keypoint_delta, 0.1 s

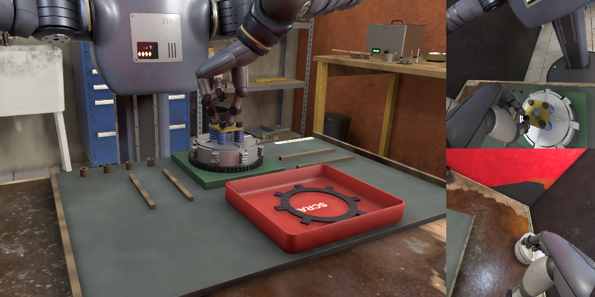R -342 -29 505, 0 100 0, 1 0 -100, 96, tips 15 -12 123, 21 106 124, 4 106 125, -13 107 122, -28 104 102. L 1 155 647, 1 100 0, 94 -1 -35, 3, tips 15 -34 124, 16 -59 125, 7 -45 63, -10 -43 56, -22 -42 51. Camera 268, 1 31 95, 100 -2 0

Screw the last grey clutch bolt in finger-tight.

R500500500500499501500499501 L500499501506500511494500489t500500500i499498500m500500502r500501502l500501501
